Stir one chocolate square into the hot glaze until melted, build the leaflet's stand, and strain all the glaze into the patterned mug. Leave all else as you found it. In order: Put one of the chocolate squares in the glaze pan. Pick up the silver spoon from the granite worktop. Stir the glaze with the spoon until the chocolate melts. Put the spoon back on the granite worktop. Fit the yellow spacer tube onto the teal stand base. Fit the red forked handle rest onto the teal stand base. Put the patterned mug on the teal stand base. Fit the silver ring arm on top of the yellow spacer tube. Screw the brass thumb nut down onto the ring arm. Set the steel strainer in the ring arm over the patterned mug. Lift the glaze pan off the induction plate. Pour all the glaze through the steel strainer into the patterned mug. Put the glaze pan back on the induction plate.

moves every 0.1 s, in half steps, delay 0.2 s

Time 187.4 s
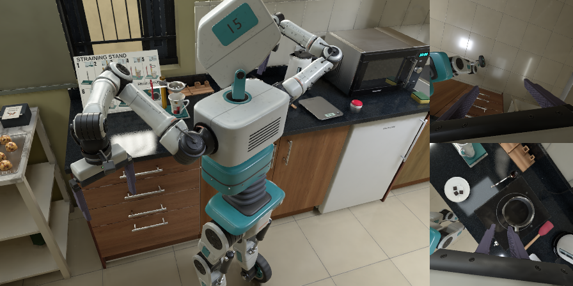C538 R567672624487599507548500588035e630629573 L432669399500600500427500431128e427610474

R496500501 L500500498
L500500498
hold
hold
hold
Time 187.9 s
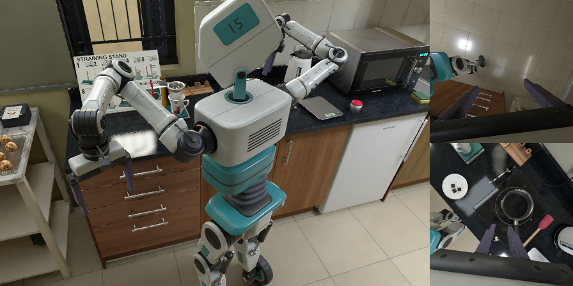C538 R570672623487599507550500587035e632629571 L431669401500600500426500433128e427609475

R503508508503498508515
R506518515508498515500
R509528523511496523500e532516459
R514534528514494526500e536496438
R517536532515494532500e535500434
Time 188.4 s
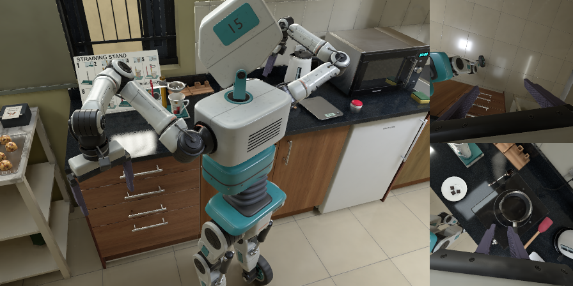C538 R571674625479597511549500587036e635633569 L431669401500600500426500433128e427609475

R520544538518494540500
R525552545522492543500
R525552545523492545500
R522546539520494540500
R518534528516496528500
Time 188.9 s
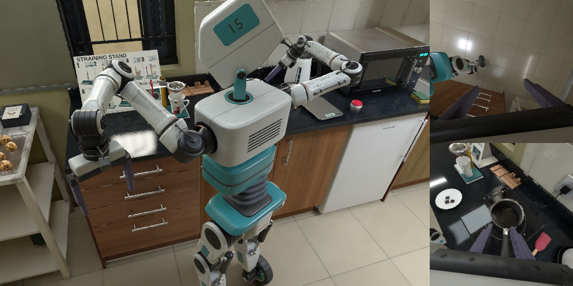C538 R576686635446580524542501591050e644636553 L431669401500600500426500433128e427609475

R510522517510498517500
R505510507
hold
hold
hold
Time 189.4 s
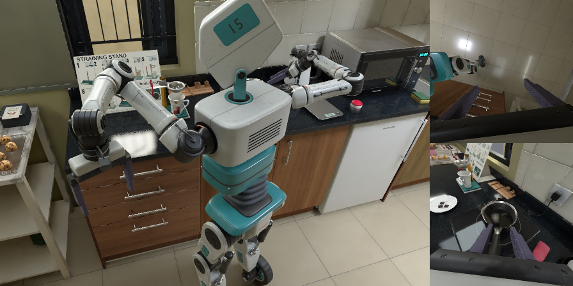C538 R579692641430565530540500592050e647645549 L431669401500600500426500433128e427609475

hold
R495506497500500500491
R489514495
R487526496
R487536494
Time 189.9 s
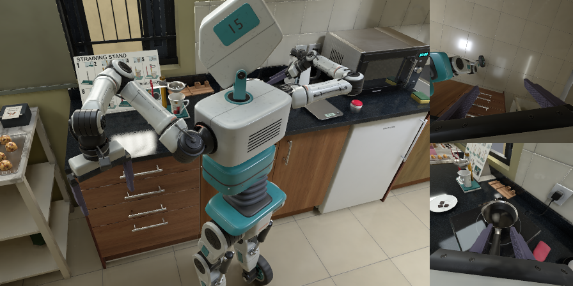C538 R579693641431565530540500592050e647645549 L431669401500600500426500433128e427610475

R491544495
R498546498
R500540500
R500530500
R500520500
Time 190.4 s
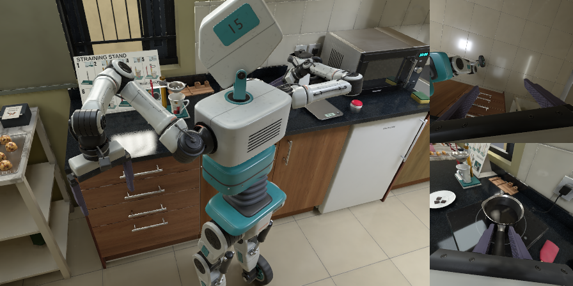C538 R576705640431565530540500592041e647647550 L431669401500600500426500433128e427610475

R500510500
hold
hold
R500502500500500500460
hold
